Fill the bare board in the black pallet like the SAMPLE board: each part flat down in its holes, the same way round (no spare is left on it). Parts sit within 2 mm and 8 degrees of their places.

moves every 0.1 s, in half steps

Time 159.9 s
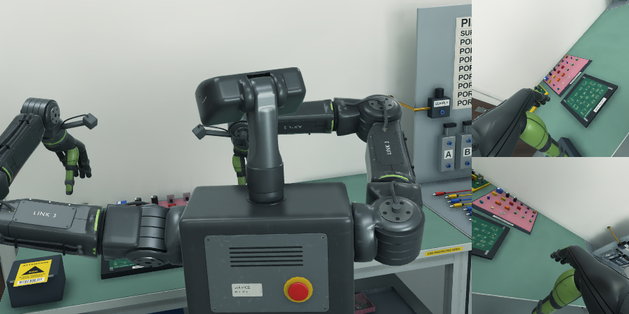C517 R498623586500600500510500599096t515488623i521606624m504606625r487607622l472604602e574577557 L398610583499600500491500400096t515512623i521394624m504394625r487393622l472396602e377592492

R503498499 L503498499
B503499500
B512497498
B524493497
B536490495
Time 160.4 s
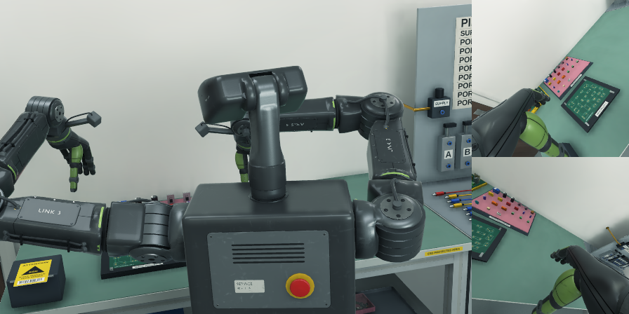C517 R501622592500600501511499599096t515488623i521606624m504606625r487607622l472604602e576577561 L400610589500600501490501400096t515512623i521394624m504394625r487393622l472396602e379592498

B545488494
B552486493
L501496503 B556484493
B558483493
B557484493
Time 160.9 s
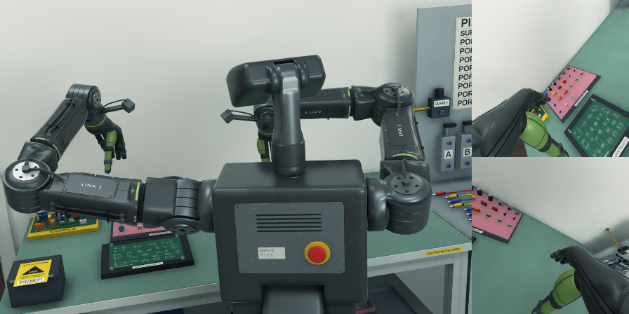C517 R515623621500600500513500599096t515488623i521606624m504606625r487607622l472604602e589577586 L415610621499600500487500401096t515512623i521394624m504394625r487393622l472396602e390592528

B553485493
B547487493
B539489495
B528493497
B517496498
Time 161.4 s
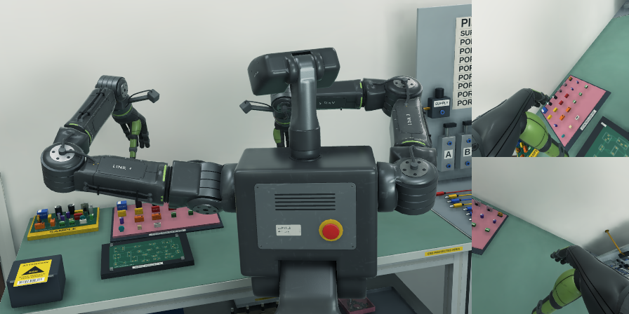C517 R526623642500600500515500599096t515488623i521606624m504606625r487607622l472604602e599577607 L426610644499600500486500401096t515512623i521394624m504394625r487393622l472396602e400591552

hold
hold
hold
hold
hold
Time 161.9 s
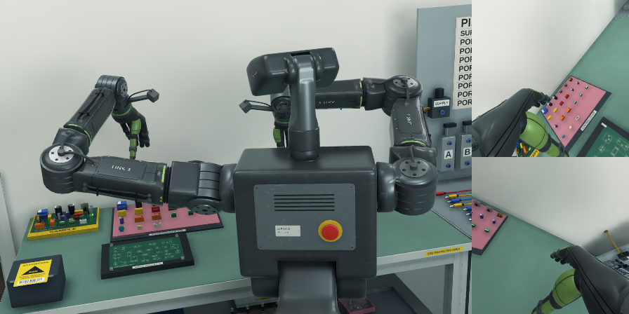C517 R526622641500600501515499599096t515488623i521606624m504606625r487607622l472604602e600577608 L425609643500600501485501401096t515512623i521394624m504394625r487393622l472396602e401592554

hold
hold
hold
E501500
E514503
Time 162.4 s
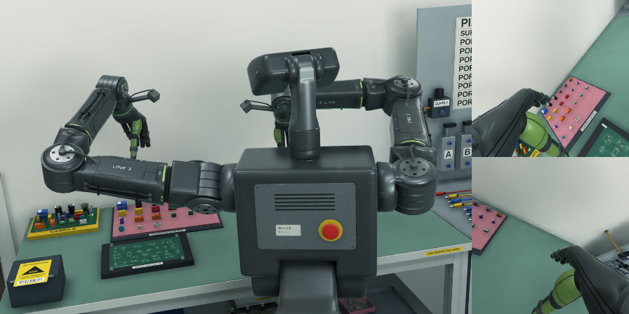C517 R526623642500600500515500599096t515488623i521606624m504606625r487607622l472604602e600577608 L426610644499600500485500401096t515512623i521394624m504394625r487393622l472396602e401592555

R502498499 E542509
E575516
E601521
E611523
E602521
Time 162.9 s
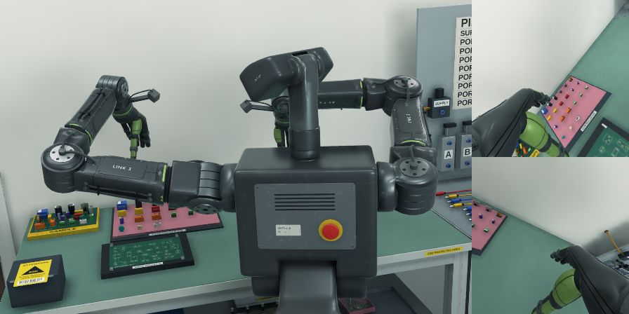C517 R526623642500600500515500599096t515488623i521606624m504606625r487607622l472604602e600577608 L426610644499600500485500401096t515512623i521394624m504394625r487393622l472396602e401592555

E573515
hold
hold
hold
hold
hold
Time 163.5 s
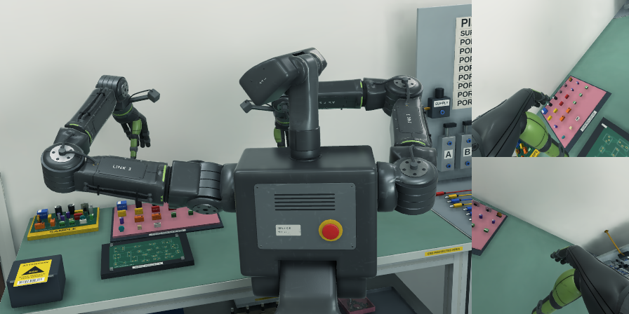C517 R526623642500600500515500599096t515488623i521606624m504606625r487607622l472604602e600577608 L426610644499600500485500401096t515512623i521394624m504394625r487393622l472396602e401592555

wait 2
Lm500502500
Li498500500m500519499r500511501l500502501
Li496500500m500544485r500542494l502524507
Li495500500m502554462r502563467l506554496
Lm502540457r503550448l507560468
Li498500500m502517470l505537455
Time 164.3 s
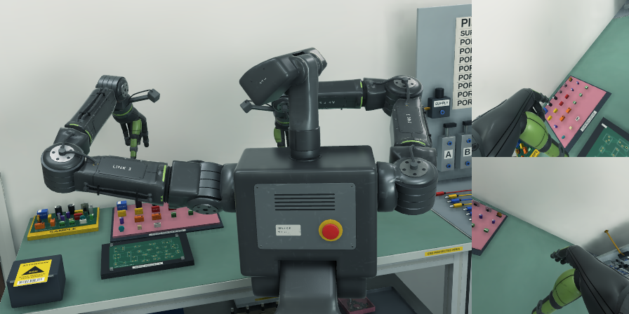C517 R526623642500600500515500599096t515488623i521606624m504606625r487607622l472604602e600577608 L426610644499600500485500401076t515512623i517395624m505448598r489451601l476439605e401592555

Ll501510465
Lm500501494l500500486
Lt500499500i500501500m500500495r500499495l500499495
R504498499 L503498500t500488501i500511501l500499497
R507498499500502500500 L503500503500498500500t500485501i500513501
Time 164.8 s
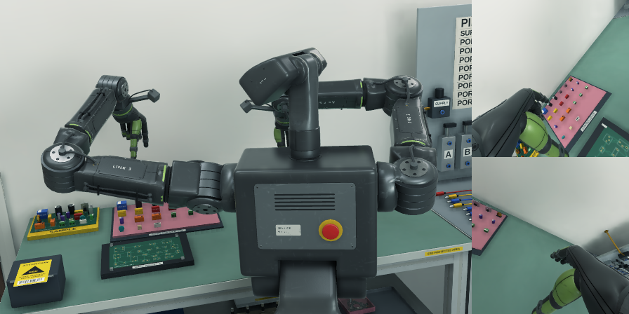C517 R526623642500600500515500599096t515488623i521606624m504606625r487607622l472604602e600577608 L426610644499600500485500401066t515508624i515399625m506457574r490460567l478461561e401592555

R518498503500504500500 L502508512500496500500t500485501i500515501
R535498508500508500500 L502516524500492500500t500487500i500514500
R548500512500512500500 L503530536500488500500t500486500i500513500
R557500513500514500500 L502546544500486500500t500487500i500512500
R561498512500514500500 L500562548500484500500t500489500i500512500
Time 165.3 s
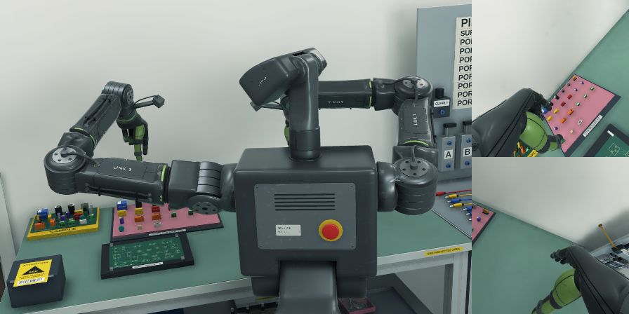C517 R536623645500600500524500597096t515488623i521606624m504606625r487607622l472604602e607578607 L426617652500600500494500400031t515485624i515422625m506457574r490460566l478461560e400596561

R563498511500514500500 L500576551500484500500t500491500i500512500
R563498508500514500500 L502588550501484502500t500492500i500505500
R562498507500516500500 L502594550501484502500t500496500i500505500
R557498503500514500500 L502594550501484502500t500497500
R550498501500512500500 L502590550500484500500t500499500i500502500
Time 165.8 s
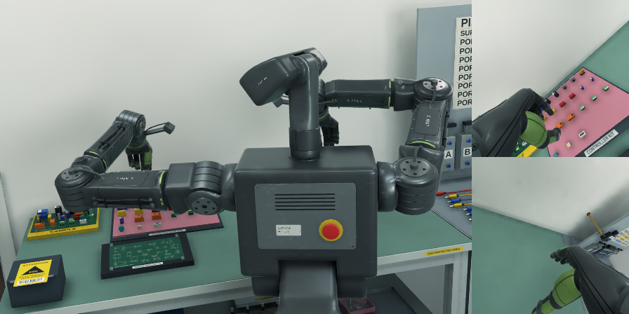C517 R552623648500600500536500593096t515488623i521606624m504606625r487607622l472604602e618579603 L425641666500600500509500400015t515475625i516433625m506457574r490460566l478461560e402613573

R537498501500508500500 L503578542500486500500t501490498i501509498m500500499r500500498l501500499
R522498498 L503566529501490502500t500498500i500501500m500500501r499500500l501500500
R510498497502502499500 L501548514501494502500t500492498i500508498m500500499r500500499l500500499
L501532504t499503501i499496501m500500501r500500501l500500501
L500518500
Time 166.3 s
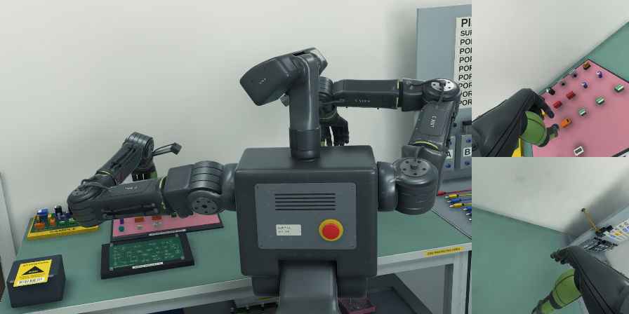C517 R557623648500600501540499592096t515488623i521606624m504606625r487607622l472604602e622579602 L425657673500600500517499401005t515468623i516439624m506457573r490460565l478461559e405624579

L502508499
hold
L502498499
hold
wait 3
L503496497
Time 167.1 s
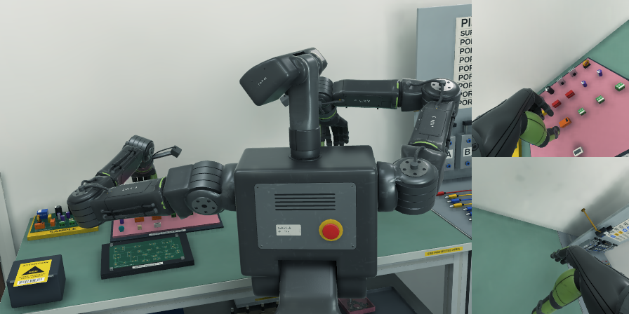C517 R557623648500600501540499592096t515488623i521606624m504606625r487607622l472604602e621579602 L425659674500600500517500401012t515472625i515435626m506457575r490460566l479461560e405625578

R503496495 L503494495
hold
hold
L502496499
hold
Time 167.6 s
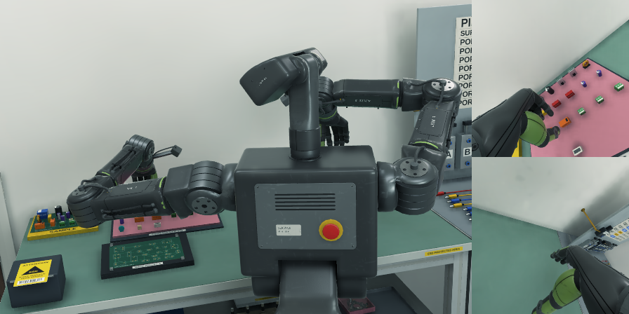C517 R557623648500600501540499592096t515488623i521606624m504606625r487607622l472604602e622579602 L425658673500600500517500401012t515472625i515435626m506457575r490460566l479461560e405624578

L502498499
L503508497
L504518499
L505524503
L507526505501498502500
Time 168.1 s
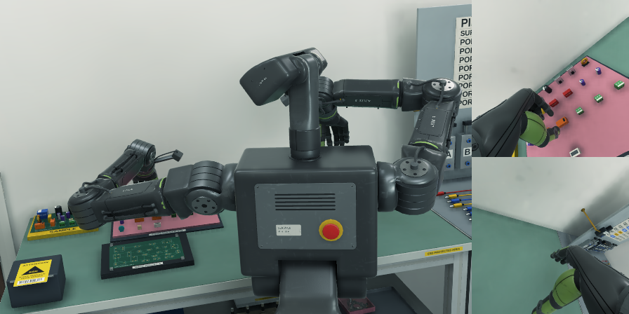C517 R557623648500600501540499592096t515488623i521606624m504606625r487607622l472604602e622579602 L426663674500600500517500401012t515472625i515435626m506457575r490460566l479461560e405626579

L507526505
L504524502
L502524499500500500500
L503522497
L503516497
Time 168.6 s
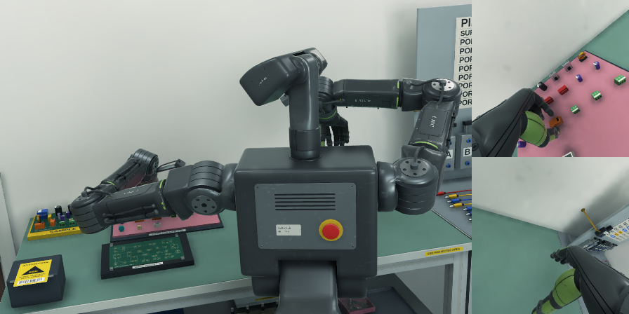C517 R557623648500600501540499592096t515488623i521606624m504606625r487607622l472604602e622579602 L426670675500600500518500402012t515472625i515435626m506457575r490460566l479461560e406629579

L502512499
L500508497
L500504497
hold
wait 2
Lt500493500i500505500
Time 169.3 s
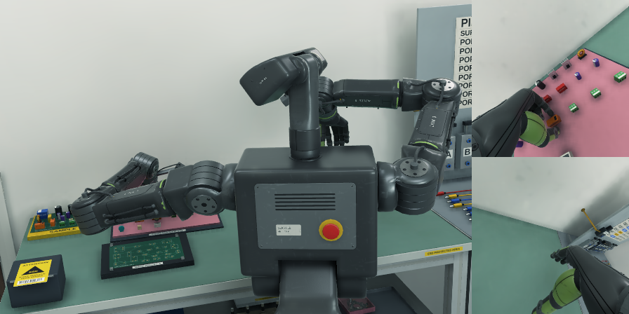C517 R557623648500600501540499592096t515488623i521606624m504606625r487607622l472604602e622579602 L426672675500600500518500402012t515472625i515435626m506457575r490460566l479461560e406629578

hold
Lt500494500i500506500
Lt500495500i500506500
Lt500495500i501506500
Lt501496499i501504499m500500499l500500499
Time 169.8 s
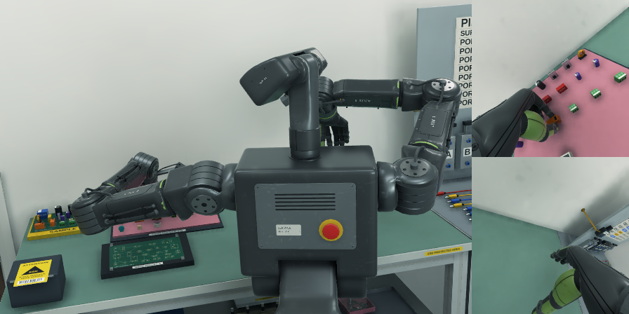C517 R557623648500600501540499592096t515488623i521606624m504606625r487607622l472604602e622579602 L426672675500600500518500402002t515465625i516441627m506457574r490460566l479461560e406629578

Lt501495498i501505498m500500497r500500497l500500498
Ll500500497
Lm500500497r500500497
L503494497m500500497r500499498l501500498
L503488497
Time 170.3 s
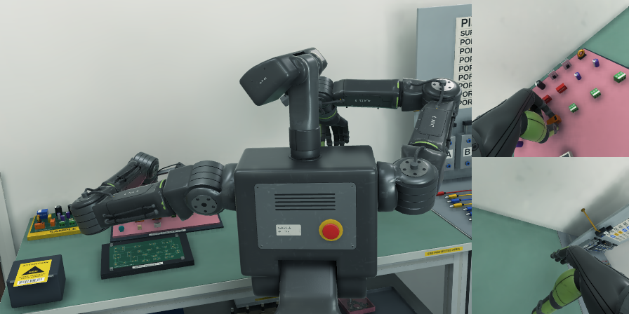C517 R557623648500600501540499592096t515488623i521606624m504606625r487607622l472604602e622579602 L426672675500600500518500402001t515465625i516441626m506456570r490460563l478460557e406629578

L502476499
L502460496500498500500m500500499r500499498l500499499
L501440492500496500500
L500440474500484500500
L494460448500464500500
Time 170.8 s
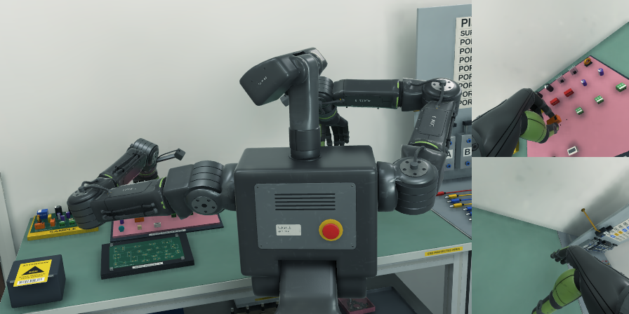C517 R557623648500600501540499592096t515488623i521606624m504606625r487607622l472604602e622579602 L426660671500600500526500404001t515465625i516441626m506456569r490458561l479459555e405625578

L494480423500446500500
L492490404498434501500
L491496397498428501500
L492498391497424500500
L492498391499424498500
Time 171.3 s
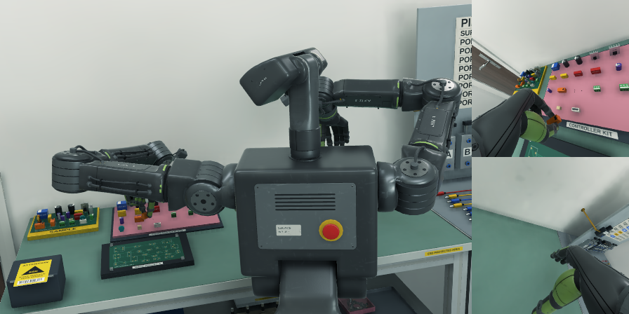C517 R557623648500600501540499592096t515488623i521606624m504606625r487607622l472604602e622579602 L424659645500600500578500438001t515465625i516441626m506456569r490458561l479459555e401599568

R502498499 L490498392497424500500
L489500391497424500500
L491504389497422500500
L493510395498426501500
L493520408497436500500
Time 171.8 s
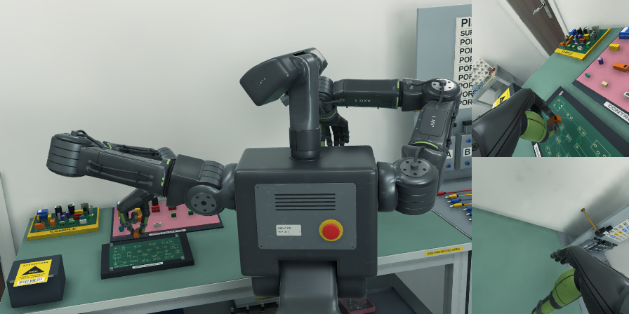C517 R557622648500600501540499592096t515488623i521606624m504606625r487607622l472604602e622579602 L421661618500600501600500501001t515465625i516441626m506456569r490458561l479459555e403587562

L495522433497452500500
L499516460497472500500
L501508479497486500500
hold
hold
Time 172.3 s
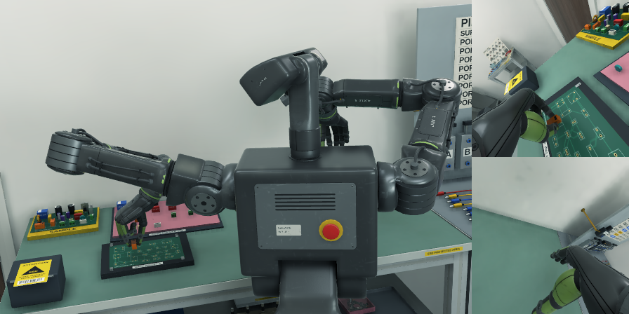C517 R557622648500600501540499592096t515488623i521606624m504606625r487607622l472604602e622579602 L421664610500600500598500520001t515465625i516441626m506456569r490458561l479459555e403586561

hold
hold
hold
L502500499
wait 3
L500506487501500502500
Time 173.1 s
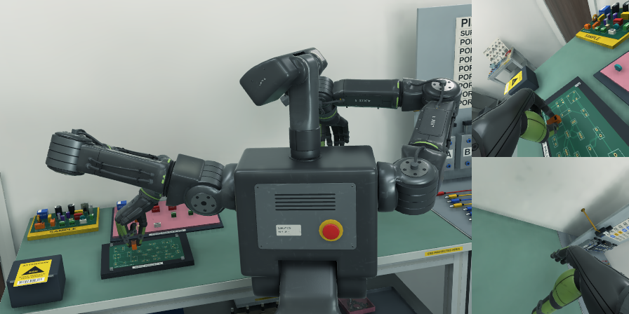C517 R557622648500600501540499592096t515488623i521606624m504606625r487607622l472604602e622579602 L420665610500600500598500520001t515465625i516441626m506456569r490458561l479459555e403586562

L498514478501498504500
L499518483
L501516492
L500512497
L502508499
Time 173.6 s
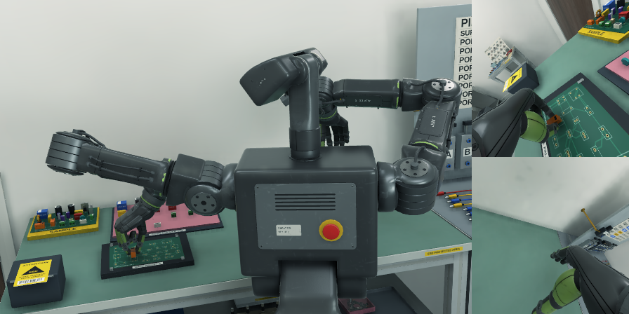C517 R557622648500600501540499592096t515488623i521606624m504606625r487607622l472604602e622579602 L420669607498600500598502521001t515465625i516441626m506456569r490458561l479459555e403586562

hold
hold
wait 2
L502500499
hold
L502502499
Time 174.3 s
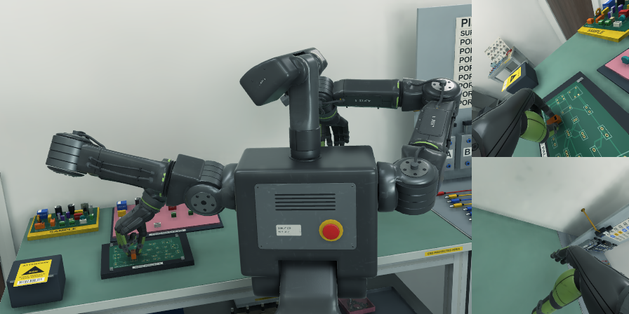C517 R557622648500600501540499592096t515488623i521606624m504606625r487607622l472604602e622579602 L420670607498600500598502521001t515465625i516441626m506456569r490458561l479459555e403587562

L502502499
L503502497
L502502499
L502502499
hold
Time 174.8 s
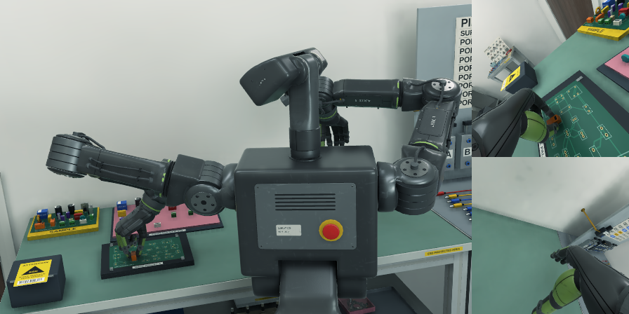C517 R557622648500600501540499592096t515488623i521606624m504606625r487607622l472604602e622579602 L420671607498600500598502521001t515465625i516441626m506456569r490458561l479459555e402588563

hold
hold
Lt500498499i500502499
Lt499500500i500501500
Lt500502500i500498500
Lt500504500i499496500
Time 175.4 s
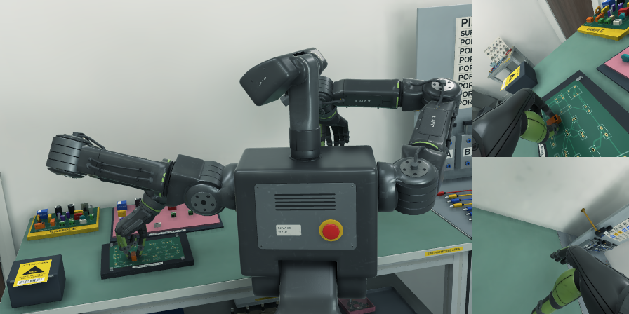C517 R557622648500600501540499592096t515488623i521606624m504606625r487607622l472604602e622579602 L420671607498600500598502521003t515466625i516440626m506456569r490458561l479459555e402588563

Lt500506500i499494500m500500501r500500501l500500501
Lt500504500i499496500m500500502r500501503l500500502
Lm500501503r500502503
Lm500501503r500501503l500500502
L502492499m500500502
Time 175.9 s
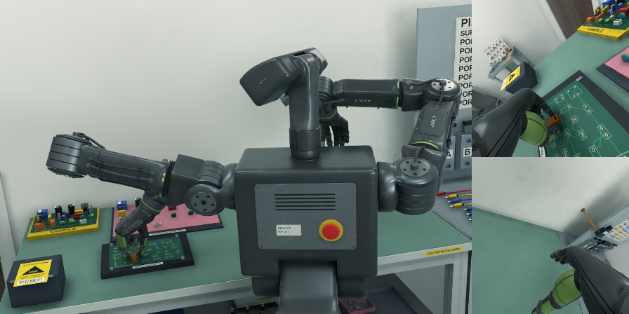C517 R557622648500600501540499592096t515488623i521606624m504606625r487607622l472604602e622579602 L420671607498600500598502521010t515471625i515435626m506457572r490460564l478460557e402588563

L502482499500502500500m500499502r500500502
L499466511500508500500t500499500l500501501
L492448532500520500500
L482448561500536500500l501501501
L472466597502558499500
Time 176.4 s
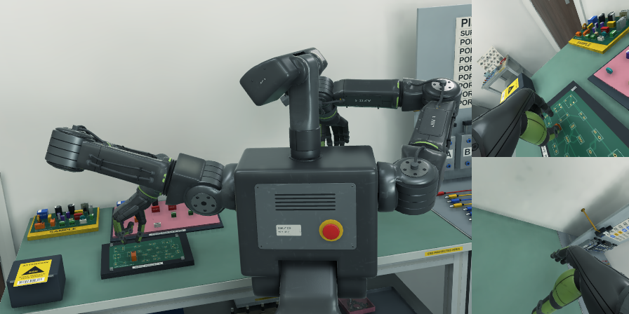C517 R557622647500600501540499592096t515488623i521606624m504606625r487607622l472604602e622579602 L418662614498600500600502506010t515470625i515435626m506456574r490460566l478461559e404583560

L464486621502572499500
L460496635502580499500
L459498641502584499500
L460498642503586500500
L464498631503580500500
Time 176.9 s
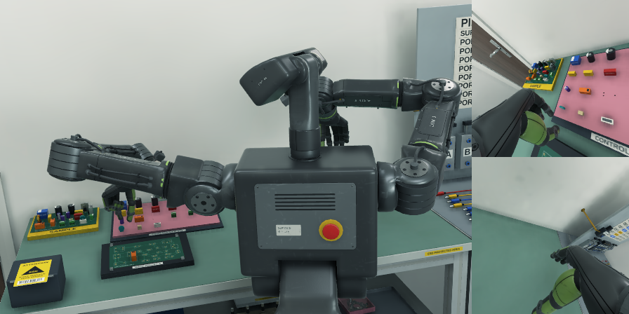C517 R557622648500600501540499592096t515488623i521606624m504606625r487607622l472604602e622579602 L407660650500600499579500438010t515470625i515435626m506456574r490460566l479461559e402592565

L469502615503568500500
L471502601503560500500
L471508598503558500500
L472516599503560500500
L484518582503550500500
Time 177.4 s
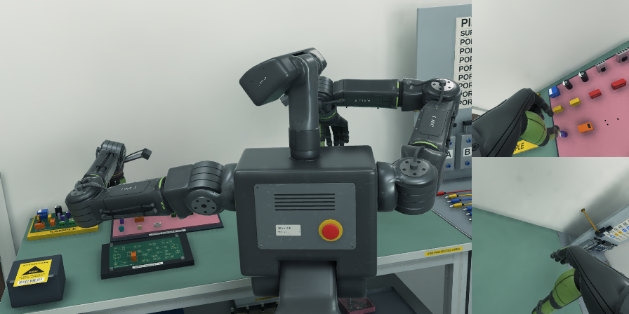C517 R557622648500600501540499592096t515488623i521606624m504606625r487607622l472604602e622579602 L398662678501600499532499405010t515470625i515435626m506456574r490460566l479461559e406626580

L494510551501532502500
L499504521503514503500
hold
hold
hold
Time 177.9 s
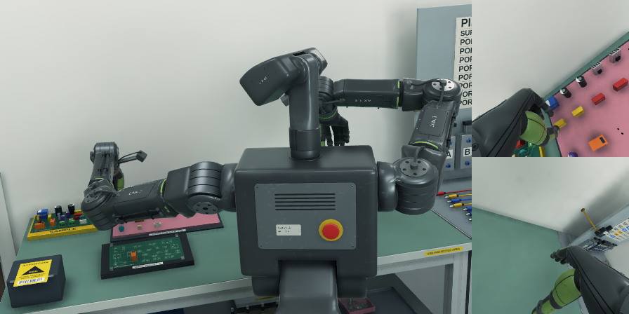C517 R557622647500600501540499592096t515488623i521606624m504606625r487607622l472604602e622579602 L397664685500600500518500402010t515470625i515435626m506456574r490460566l479461559e410630588

hold
L502506499
L503514497
L502518496
L502518496
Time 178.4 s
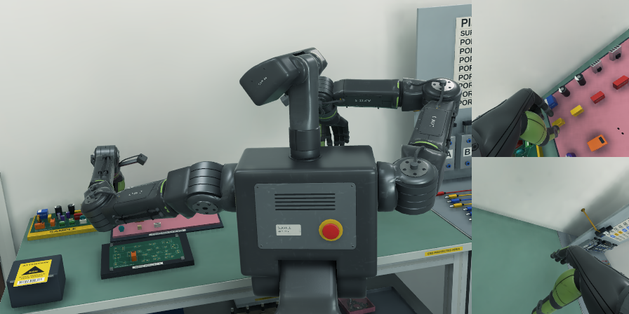C517 R557623648500600501540499592096t515488623i521606624m504606625r487607622l472604602e622579602 L397667685500600500518500402010t515470625i515435626m506456574r490460566l479461559e410631587

L502518499
L502516499
L503510497
L503504497
hold
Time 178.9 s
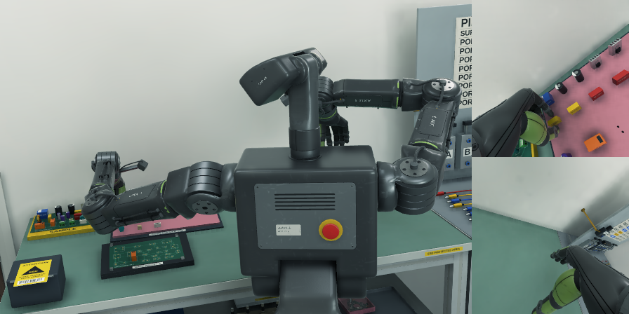C517 R557623648500600501540499592096t515488623i521606624m504606625r487607622l472604602e622579602 L397671685500600500518500402010t515470625i515435626m506456574r490460566l479461559e410633587

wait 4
L502496496
hold
hold
hold
Lt500494500i501507500
hold
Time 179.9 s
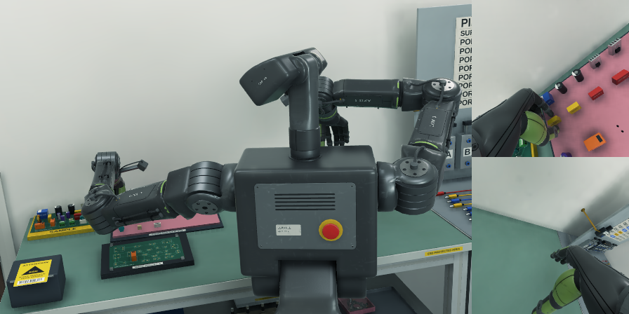C517 R557622648500600501540499592096t515488623i521606624m504606625r487607622l472604602e622579602 L397671685500600500518500402008t515469625i515436626m506456574r490460566l479461559e410633587

Lt500494500i501507500
Lt500495500i501507500
Lt500498500i500505500
L502496499t501495498i501506497m500500499r500500499l500500499
Lm500500497r500500498l500500498
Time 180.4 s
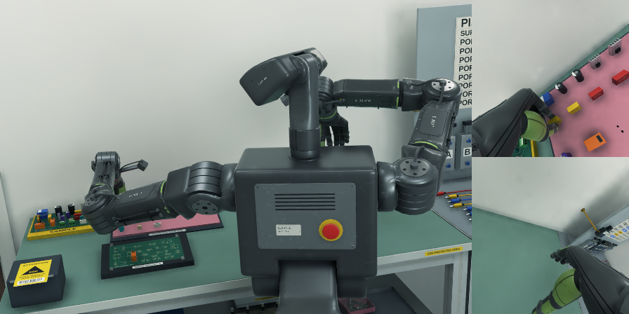C517 R557622648500600501540499592096t515488623i521606624m504606625r487607622l472604602e622579602 L397671685500600500518500402000t515465625i516443627m506456574r490460566l479461559e410633587

L502494499i501504498r500500497l500500497
L502486496m500500497r500500497
L502476496
L502460496500498500500t500496499m500500498r500499498l500499499
L502440490500494500500
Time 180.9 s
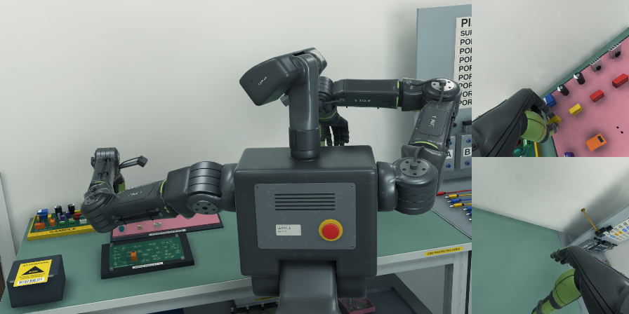C517 R557623648500600501540499592096t515488623i521606624m504606625r487607622l472604602e622579602 L397668685500600500518500402000t515464624i516443626m506456570r490460562l479461556e410631587

L507440471500482500500
L513460443500464500500
L517482419499450498500
L522490406499442498500
L528494403500438500500e477354439
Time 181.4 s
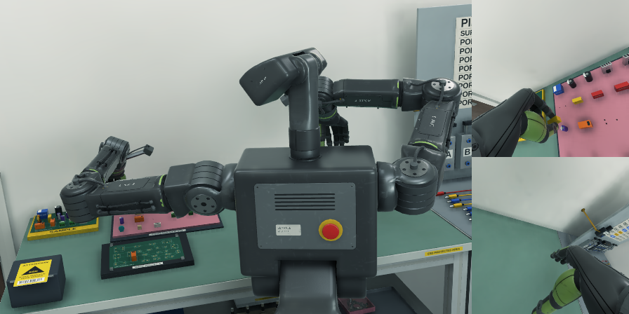C517 R557622648500600501540499592096t515488623i521606624m504606625r487607622l472604602e622579602 L400658669500600500551500414000t515464624i516443626m507456569r490459561l479460556e401615572

L533496394497434500500e496356457
L531498385499428498500
L530498381499424498500
L530500381497422500500
L530502381497422500500
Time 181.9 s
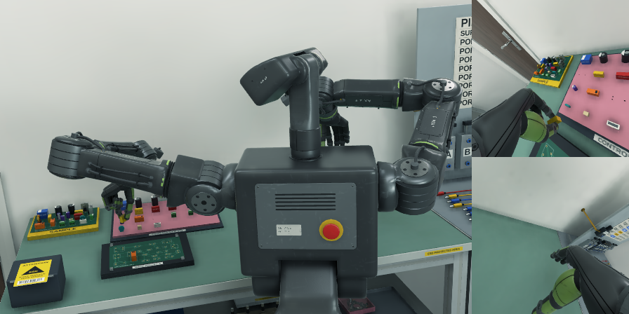C517 R557623648500600501540499592096t515488623i521606624m504606625r487607622l472604602e622579602 L409658640500600501593501463000t515464624i516443626m507456569r490459561l479460556e402588563

L530510384497426500500
L527520396497434500500
L522528413497444500500
L515524442497462500500
L507514471497480500500
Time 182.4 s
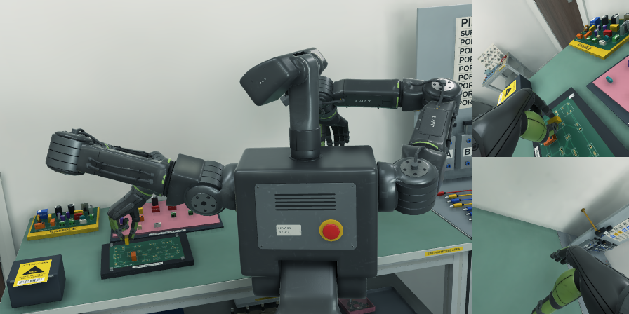C517 R557622648500600501540499592096t515488623i521606624m504606625r487607622l472604602e622579602 L415663617499600501599501515000t515464624i516443626m507456569r490459561l479460556e403586561

L506506488
hold
L502498499499500498500
hold
hold
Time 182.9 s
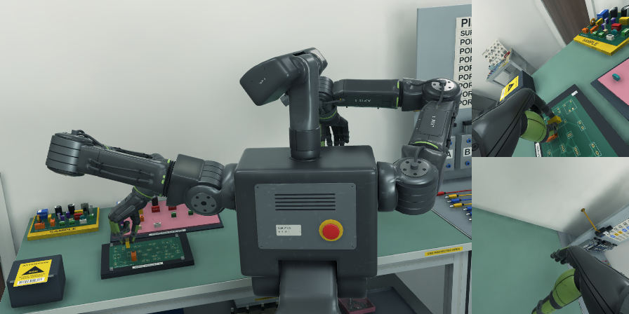C517 R557622648500600501540499592096t515488623i521606624m504606625r487607622l472604602e622579602 L415665615500600500598500520000t515464624i516443626m507456569r490459561l479460556e403587562

hold
hold
L502498499
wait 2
L502506499501496502500
L503514497501494502500
L503516497501494502500
L502514499
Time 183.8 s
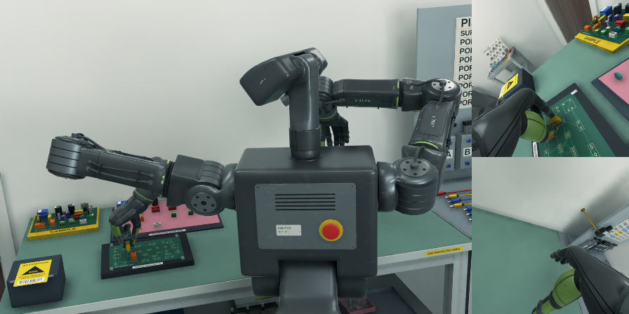C517 R557622648500600501540499592096t515488623i521606624m504606625r487607622l472604602e622579602 L415667615499600500597501523000t515464624i516443626m507456569r490459561l479460556e402589563

L502510499
L502504499
L502500499
Lt502496499m500500499l500500499
hold
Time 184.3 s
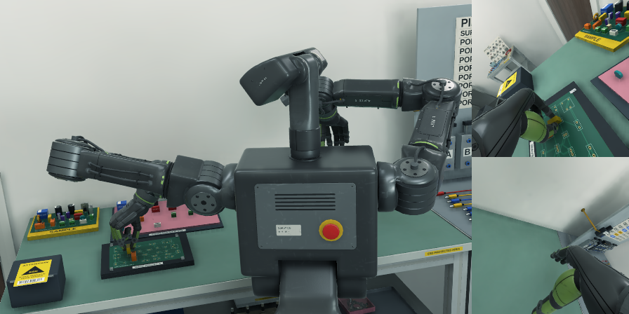C517 R557622648500600501540499592096t515488623i521606624m504606625r487607622l472604602e622579602 L415669615499600500597501523000t515464624i516443626m507456569r490459561l479460555e402591564

hold
hold
L503498497500502500500
L503500497
L502502499
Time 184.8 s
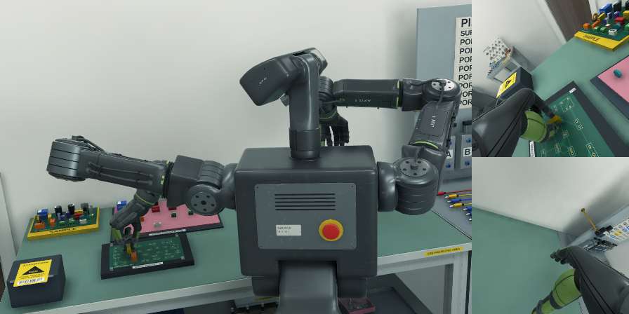C517 R557622648500600501540499592096t515488623i521606624m504606625r487607622l472604602e622579602 L415669615499600500597501523000t516464624i516443626m507456568r490459561l478460555e402590564

L502502499
L500502497
L500502497
L502502499t499496499
L503502497
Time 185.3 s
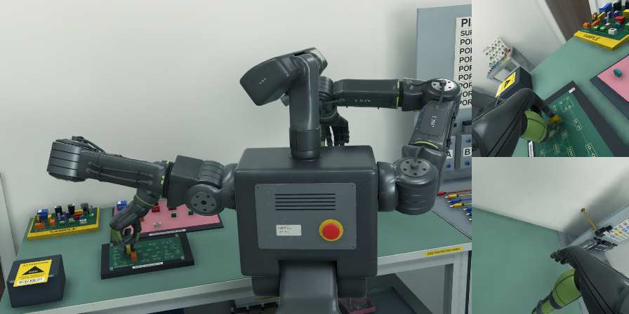C517 R557622648500600501540499592096t515488623i521606624m504606625r487607622l472604602e622579602 L415670615499600500597501523000t516464624i516443626m507456568r490459561l478460555e402591564

hold
hold
L502496496
L502494496
L502492499
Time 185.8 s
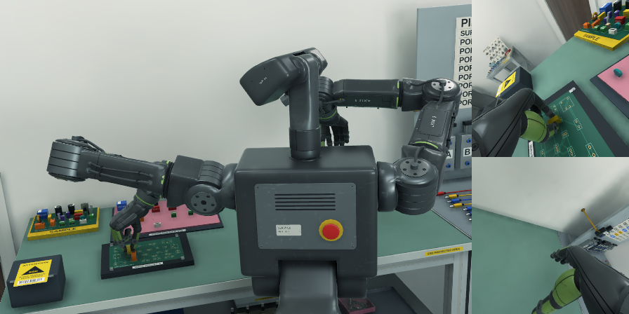C517 R557623648500600501540499592096t515488623i521606624m504606625r487607622l472604602e622579602 L415670615499600500597501523000t516464624i516443626m507456568r490459561l478460555e402591564

L502492499
L502492499
hold
hold
L502496499
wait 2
